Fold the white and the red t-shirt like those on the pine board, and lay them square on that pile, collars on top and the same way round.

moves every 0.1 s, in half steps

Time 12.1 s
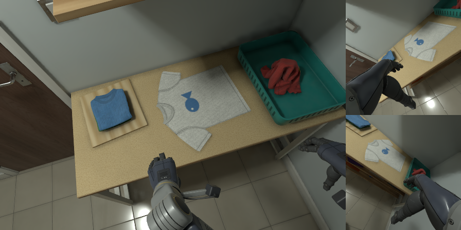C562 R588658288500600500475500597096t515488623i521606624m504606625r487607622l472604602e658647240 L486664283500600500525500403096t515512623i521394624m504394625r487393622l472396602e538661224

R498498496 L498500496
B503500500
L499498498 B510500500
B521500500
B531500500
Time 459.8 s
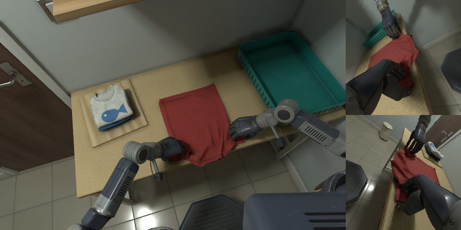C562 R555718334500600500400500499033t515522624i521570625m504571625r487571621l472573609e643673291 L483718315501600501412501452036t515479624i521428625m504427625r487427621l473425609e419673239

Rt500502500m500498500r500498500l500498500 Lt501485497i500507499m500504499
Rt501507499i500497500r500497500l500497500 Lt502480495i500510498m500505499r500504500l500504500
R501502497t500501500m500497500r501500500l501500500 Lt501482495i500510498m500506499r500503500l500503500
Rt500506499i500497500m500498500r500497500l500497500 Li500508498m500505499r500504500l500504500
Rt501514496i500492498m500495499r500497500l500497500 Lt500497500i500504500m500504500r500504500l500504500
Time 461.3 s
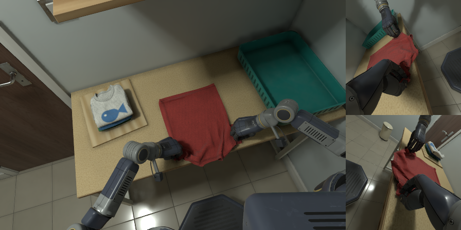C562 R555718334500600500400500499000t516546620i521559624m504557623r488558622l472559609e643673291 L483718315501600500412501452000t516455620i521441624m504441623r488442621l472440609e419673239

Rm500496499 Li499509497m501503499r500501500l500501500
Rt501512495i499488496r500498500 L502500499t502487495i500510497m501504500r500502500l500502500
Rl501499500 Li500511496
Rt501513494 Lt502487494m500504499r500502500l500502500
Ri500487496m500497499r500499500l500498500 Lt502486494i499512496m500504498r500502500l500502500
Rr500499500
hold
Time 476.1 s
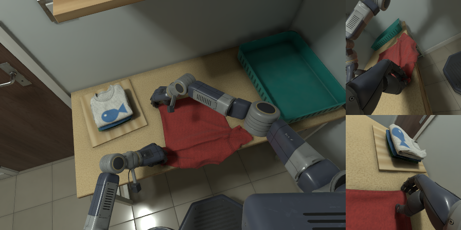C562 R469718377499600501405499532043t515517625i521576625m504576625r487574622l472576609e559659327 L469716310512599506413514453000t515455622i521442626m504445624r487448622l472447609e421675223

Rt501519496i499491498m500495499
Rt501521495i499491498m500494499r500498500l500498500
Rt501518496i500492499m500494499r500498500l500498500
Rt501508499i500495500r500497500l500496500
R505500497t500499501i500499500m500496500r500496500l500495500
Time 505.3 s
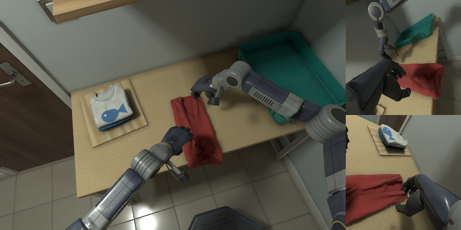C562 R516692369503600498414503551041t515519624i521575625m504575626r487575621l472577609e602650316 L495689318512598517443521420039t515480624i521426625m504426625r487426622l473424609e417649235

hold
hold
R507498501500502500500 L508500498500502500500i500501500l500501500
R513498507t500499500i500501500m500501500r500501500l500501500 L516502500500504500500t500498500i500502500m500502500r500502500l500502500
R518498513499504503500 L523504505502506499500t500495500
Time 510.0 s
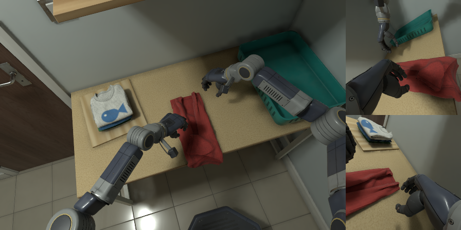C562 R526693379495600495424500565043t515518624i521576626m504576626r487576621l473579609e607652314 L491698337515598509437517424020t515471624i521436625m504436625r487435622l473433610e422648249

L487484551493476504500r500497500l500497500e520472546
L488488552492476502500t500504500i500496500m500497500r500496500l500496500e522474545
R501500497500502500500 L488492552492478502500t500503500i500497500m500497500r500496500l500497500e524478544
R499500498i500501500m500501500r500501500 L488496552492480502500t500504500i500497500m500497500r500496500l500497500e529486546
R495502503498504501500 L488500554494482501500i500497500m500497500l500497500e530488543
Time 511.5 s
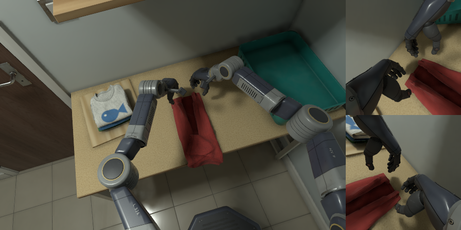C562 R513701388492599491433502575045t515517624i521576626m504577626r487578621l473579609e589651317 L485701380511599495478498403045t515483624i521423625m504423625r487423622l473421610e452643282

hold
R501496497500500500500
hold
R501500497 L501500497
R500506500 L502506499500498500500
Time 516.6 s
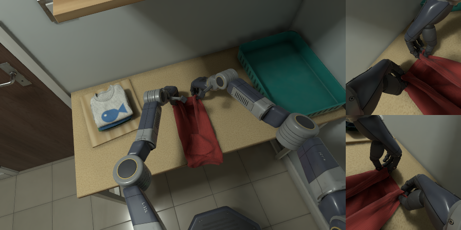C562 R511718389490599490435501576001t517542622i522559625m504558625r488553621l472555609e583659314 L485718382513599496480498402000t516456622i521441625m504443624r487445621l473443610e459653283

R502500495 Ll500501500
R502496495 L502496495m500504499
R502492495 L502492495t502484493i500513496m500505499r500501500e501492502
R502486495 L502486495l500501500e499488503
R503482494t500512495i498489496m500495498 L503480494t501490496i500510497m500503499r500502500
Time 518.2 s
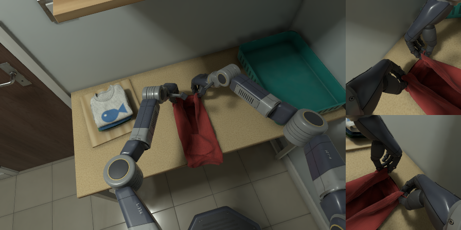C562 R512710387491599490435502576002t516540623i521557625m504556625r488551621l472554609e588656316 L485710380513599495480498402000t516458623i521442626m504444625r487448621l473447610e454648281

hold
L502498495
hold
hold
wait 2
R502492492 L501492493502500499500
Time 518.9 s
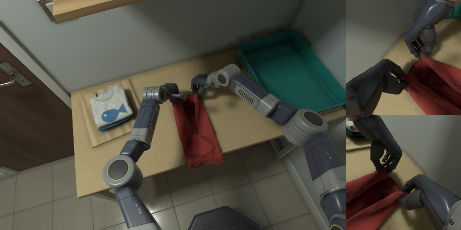C562 R512710387490599490435502576002t516540623i521557625m504556625r488551621l472554609e588656316 L486710379513599495480498402000t516457623i521442626m504444625r487448621l473447610e453648281

R503486489503500501500 L503486489
R505480484504500503500 L503480485504500498500
R506476478505502504500 L505476479506500499500
R507474476505502504500 L503472476506498499500
R508470473505500504500 L505470472506498499500e468482479
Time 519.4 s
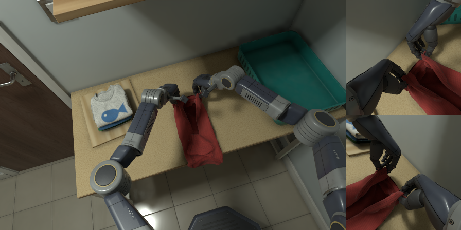C562 R513704382487599494435497576002t516540623i521557625m504556625r488551621l472554609e596656315 L486704375514599500481503402000t516457623i521442626m504444625r487448621l473447610e446645277

R509470470506500506500 L506470469508500498500e467480477
R509474470506502506500 L506472469508500498500e470482478
R508476468505502504500 L507476467506498499500e472484479
R508478468505500504500 L507478467508498498500e475488479
R508478468506500506500 L507480467510500497500e472486474
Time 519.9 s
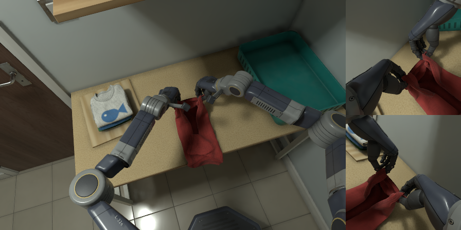C562 R515697374482598499437489576002t516540623i521557625m504556625r488551621l472554609e607656313 L488697367516598508482511402000t516457623i521442626m504444625r487448621l473447610e437640270

R509482466508502507500 L507480467510500497500e476490477
R511484462508502507500 L508482464511498499500e475492475
R509480463509500509500e533514485 L509480463511498499500
R511482462508500507500t501510497m500497499e532510483 L510484460510498497500t500492497i499508497m500503499
R510482460508502507500t501508497e529510482 L510484460511498496500t500493497m500502499
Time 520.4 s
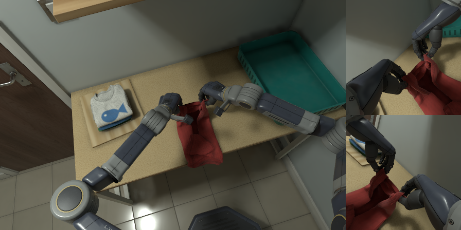C562 R518692365476597508439478576002t516540623i521557626m504556625r488551621l472554609e617659309 L490693358518597519484522404000t516457623i521442626m504444625r487448621l473447610e429635262

R510492460507502508500l500499500e526520481 L509492459510500497500t500492497
R509492463508502507500t501508497e524524478 L510490460511500499500t500493498
R510496460508502507500e523526476 L510494460511498499500i500507498
R510498460509502509500 L510498460512498498500
R511502462509500509500 L508504461512498498500r500501500
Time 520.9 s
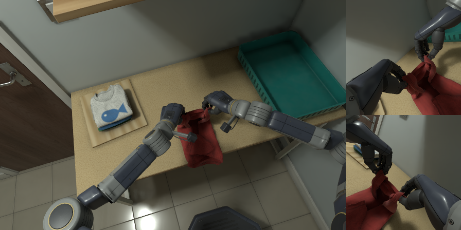C562 R520691354468593517442467575002t516540623i521557626m504556625r488551621l472553609e624667302 L493691347519593530486533407000t516457623i521442626m504444625r487448621l473447610e423642253

R511504462509500509500 L508506461512498498500i499508497m500503499
R511508462509502509500 L508508461512498498500
R510512460509502509500 L508510461512498498500
R510514460511502508500e513544452 L509514459512500498500l500501500
R510514460511502508500 L509516459512500498500
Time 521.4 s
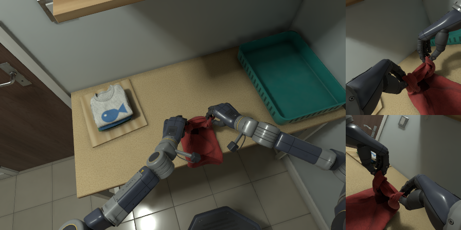C562 R522694345462589525446456572002t516540623i521557626m504556625r488551621l472553609e629679290 L495694338521589540488543411000t515457623i521442626m504445625r487449621l473447610e422660241

R511516462509502509500 L508516461514498497500
R510518465509502509500 L508516464512498498500
R510516465509500509500 L509516466512498498500
R510516465508500507500 L509518466510498497500
R509518466507502505500 L509518466508500498500
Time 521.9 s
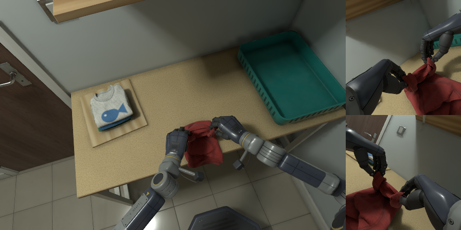C562 R525698335455582535452445568002t516540623i521557626m504556625r488551621l472553609e631691271 L497698328522583552491555417000t515457623i521442626m504445625r487449621l473448610e428678225

R509520466507502505500 L509520466508500498500
R510522467506500506500 L507522467508498498500
R511524469506500506500 L507522467509498500500
R509524470507502505500 L508526468509500500500
R509524470507502505500 L506526469508500498500
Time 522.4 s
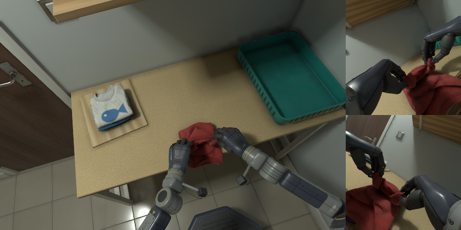C562 R527705327451577541456438565002t516540623i521557626m504556625r488551621l472553609e630697252 L499705319523577559493562422000t515457623i521442626m504445625r487449621l473448610e437689208

R507524471506500506500e505500451 L505524472508498498500
R505522477505500504500e507496462 L505522477508498498500
R507518483502500504500e504498473 L505516484e526508468
R504512486501500502500e501500481 L505510488502500499500e508502485
Re502500492 L501506493e502500492
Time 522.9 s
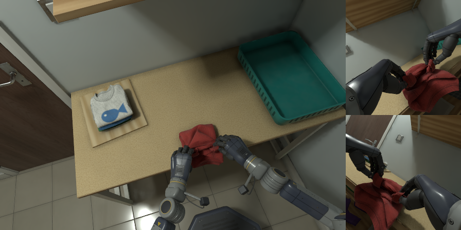C562 R528709322449574544458434563002t516540623i521557626m504556625r488551621l472553609e631697241 L501709315523574563495566425000t515457623i521442626m504445625r487449621l473448610e447694196

L500502496e498498496
Le497498499
R501500497501500502500
hold
hold
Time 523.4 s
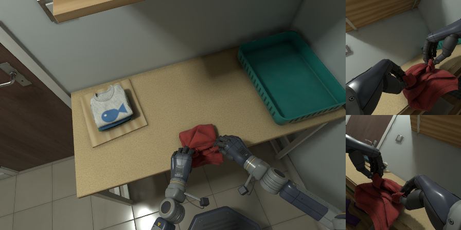C562 R528709322448574544459434563002t516540623i521557626m504556625r488551621l472553609e631697240 L500709315523574563495566425000t515457623i521442626m504445625r487449621l473448610e447693196

hold
hold
L500500500
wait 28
R502500495499500498500e510494510 L502502495
R503504489498500496500e517490514 L503504489496502502500e481488503
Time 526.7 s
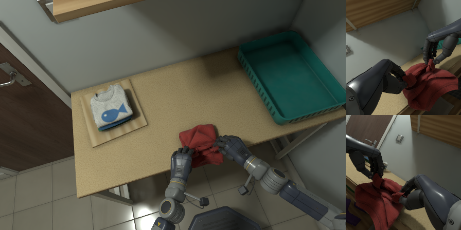C562 R528710322448574544459434563002t516540623i521557626m504556625r488551621l472553609e632697241 L500710315523574563495566425000t515457623i521442626m504445625r487449621l473448610e447693195

R506504485494500494500 L503504485492502502500e464478513
R505504484493498495500 L503504485492502502500e465478515
R503504489494498497500t500506498i499494498m500498499r500501500l500502500e517486523 L503502489494500501500t501496498i500506498m500501499r500499500l500498500e474484514
R503500494495500496500t500499500i500499499m500501500r500506500l500506500e514488526 L503500494494500501500t500503500i500502499m500498500r500494500l500495500e482488512
Rt500495501i500501500m500503500r500508500l500507500e511490524 Lt500508501i500499500m500496501r500492500l500494500
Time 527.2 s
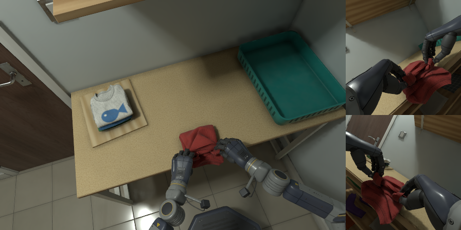C562 R529711319452578539455440566002t515540623i521558625m504556625r488553621l472555609e636693247 L501711311523579557493560421000t515458623i521443625m504444625r487448621l473446610e439689199

R501498497498500496500t500492501i500503500m500505500r500509500l500508500 L501498497496500502500t500509501i500497500m500495501r500491500l499492500
R500500496t500491501i500505500m500505500r500507500l500507500 L500498496496500500500t500509501i500494500m500495500r500493500l500492500
R502498495496498497500t500494500 L502498495496502500500t500505501i500496500
R503498494t500496500i500505500m500504500r500504500l501505500 L501498493t500505500i500495500m500496500r500495500l500494500
R502498492496500497500t500497500m500504500r500504500l501504500 L501498493496500502500m500496500
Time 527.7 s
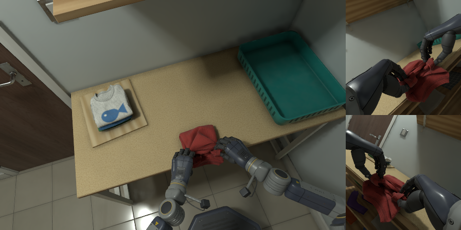C562 R530711318454581537453442567018t515530624i521563625m504562625r488563621l472565609e638691251 L501711310523581555492557419016t515469625i521438625m504438625r487437621l473435610e436687201

R502498492496500497500t500496500i500504500m500505500r500505500l500505500 L502498492496500500500t500504500i500495500m500495500r500495500l500495500
R502498492498500496500t500496500i500503500m500504500l500504500 L504498491496500500500t500503500i500497500
R503498489498500496500t500495500i500505500m500505500r500505500l500505500 L503498489496500502500t500505500i500495500m500495500r500495500l500495500
R504498486496498497500 L502498487496502502500
R507496483497498495500t500496500i500504500m500504500r500504500l500504500 L504496482495502503500t500505500i500496500m500496500r500496500l500496500
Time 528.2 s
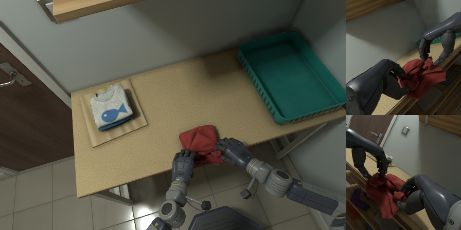C562 R531711315456583534451446569030t515525624i521569625m504569625r488570621l473571609e640690253 L502711308522583551491554416029t515475624i521431625m504431625r487430621l472429610e434684202

R507492480499500494500t500496500i500504500m500503500r500503500l500504500 L505492477496500505500i500497500m500497500r500497500l500497500
R508488477498500492500m500503500r500503500 L504488475494500506500t500504500i500497500m500497500r500497500l500496500
R510486476498500492500t500496500i500504500m500503500r500504500l500504500 L501484477494500506500t500504500i500496500m500496500r501496500l500496500
R510484481499500494500 L500484479496500505500
R511482487500502496500t500496500i500503500m500503500r500503500l500503500 L498482483497498504500t500504500i500496500m500496500r500497500l500497500
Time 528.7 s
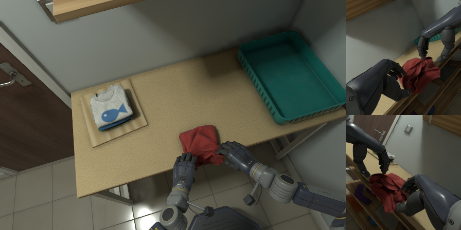C562 R533708310461586532448451569040t515520624i521574625m504574625r488575621l472577609e643687255 L502708302518586547488549414040t515480624i521426625m504426625r488425621l473423610e430680203

R511478492500502496500l500502500 L494478485497498504500i500498500r500498500
R512476493500502496500t500497500i500502500m500503500r500503500l500503500 L493476488497498504500t500503500i500497500m500497500r500497500l500497500
R512476493i500502500 L493476490499498503500
R511478496499502498500i500502500m500502500 L492478493499498503500
R509484500 L494484494
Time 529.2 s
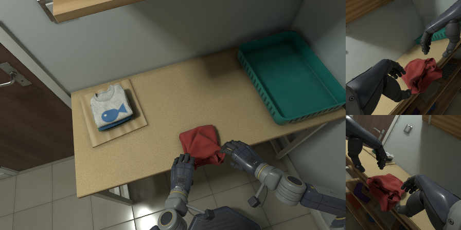C562 R537702308465588533448453571046t515516624i521577625m504577625r488578621l472580609e644685257 L500702299515588545489547413047t515484624i521422625m504422625r488422621l473420610e428677204

R506488499501502497500 L495488496
hold
R501496497500500500500
R499498498
hold
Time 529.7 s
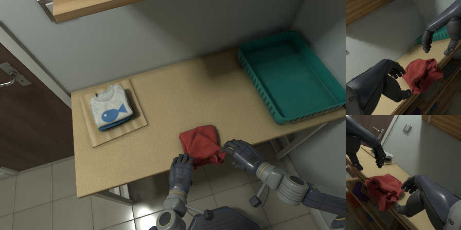C562 R537700308466588533448453571047t515516624i521578625m504578625r488578621l472580609e644684257 L499700299514588545489547412047t515484624i521422625m504422625r488422621l473420610e427676204

B499500500
L501498497 B491501500
B476501500
L502496492501500502500 B461502500
B453503500
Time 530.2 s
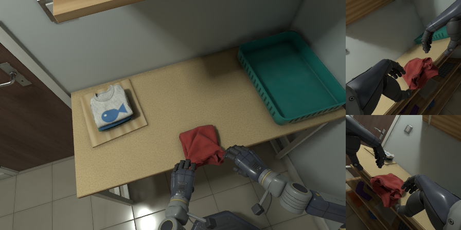C562 R539700300466588532447453571047t515516624i521578625m504578625r488578621l472580609e646684248 L501701290514588545489547412047t515484624i521422625m504422625r488422621l473420610e429676194

B452503500
B460502500
B474501500
hold
hold
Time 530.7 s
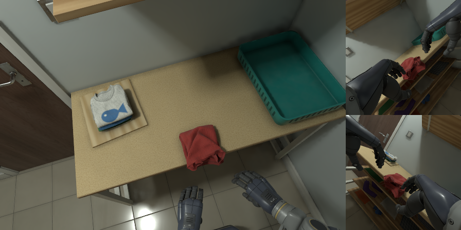C562 R543699280466588534448453571047t515516624i521578625m504578625r488578621l472580609e650685230 L505700270514588546488547413047t515484624i521422625m504422625r488422621l473420610e433676177

L498504508
hold
hold
hold
hold
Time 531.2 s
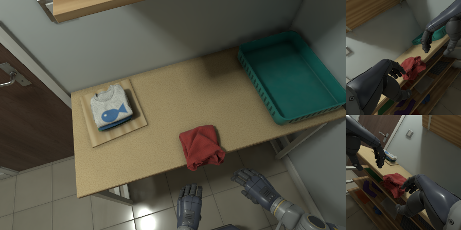C562 R543700282466588533448453571047t515516624i521578625m504578625r488578621l472580609e650684231 L505700272514588545488547413047t515484624i521422625m504422625r488422621l473420610e432676177

hold
hold
hold
R502500499503500501500t500498500i500501500m500501500r500501500l500501500 L499500498504500500500t500501500i500499500m500499500r500499500l500499500
R504502503506500503500t500496500i500503500m500503500r500503500l500503500 L496504500506500499500t500503500i500497500m500497500r500497500l500497500
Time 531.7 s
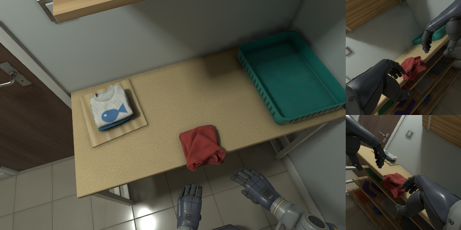C562 R543700282466588533448453571047t515516624i521578625m504578625r488578621l472580609e650684230 L505700272514588546488547413047t515484624i521422625m504422625r488422621l473420610e433676176

R507506508508500507500l500503500 L495508503511500499500
R508510511511500508500t500496500i500504500m500504500r500504500l500504500e514490472 L494512506513500500500t500504500i500497500m500497500r500496500l500496500
R508512511515500510500t500497500i500504500m500503500r500504500l500504500e514488472 L493514508517500498500t501503500i500497500m500497500e521512463
R507514512516500512500t500497500m500503500r500504500e509496466 L491514512519500497500t501504500i500497500m500497500r500497500l500497500e523512463
R506514515516498512500t501496500i500504500m500504500r500504500l500503500e499506457 L491516512520500498500t500504500i500496500m500496500r500497500l500497500e532520462
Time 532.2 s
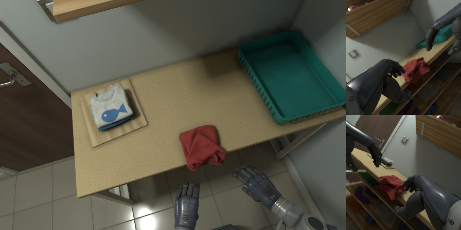C562 R544703286459580543452440564058t514511624i521584625m504583625r488584621l472587609e653683222 L503703275515580558489560420056t515489624i521417625m504417625r488417621l472414610e438679167

R504514516516498512500l500503500e489514451 L492518511520500498500r500497500e543528458
R501514515515500510500t500495500i500505500m500505500r500504500l500504499e482520451 L492516511520502498500t500504500i500496500m500496500r500496500l500497499e553532460
R501514515515500510500t500497500i500502500m500502500r500502500l500502500e486514474 L492516514520502498500e545526473
R500514516515500510500t500495500i500505500m500505500r500505500l500504499e493508490 L494516515518500499500t500504500i500496500m501496500r500496500l500496499e525518491
R500514516515500510500t500499500i499500500m501500500r500501500l500501500e490510494 L496516514515500499500t500501500i500499500m501500500r500499500l500499500e507510508
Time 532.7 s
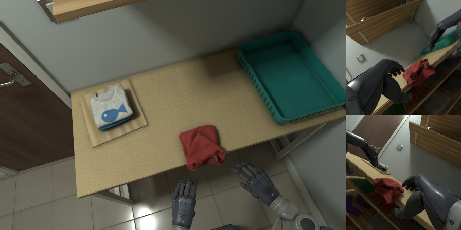C562 R545707291451569554458427555068t515505624i521589625m504588625r488589621l472591609e650686213 L501708280517568571490573433066t515494624i521412625m504412625r488412621l472410609e449686159

R499516519515500510500t500494500i500506500m500506500r500506500l500505498e492510507 L495518516517500498500t500505500i500496500m500496500r500495500l500497499e482500526
R495518516515500510500t500498500i500501500m500501500r500501500l500501500e497504524 L493518517518500499500t500501500i500499500m500499500r500499500l500501500e461490546
R491516516515500510500t500493500i500507500m500507500r500507500l500506497e502500545 L496516518518500499500t500506500i500495500m500494500r500495500l500496498e458486557
R490518519514500508500t500498500i500502500m500501500r500501500l500501499e501496561 L499518519517500498500t500501500i500499500m500499500r500499500l500497499e465492562
R490522519514500508500t500493500i500507500m500507500r500507500l500506497e497496565 L501522522517500498500t500506500i500494500m500494500r500494500l500493498e480502556
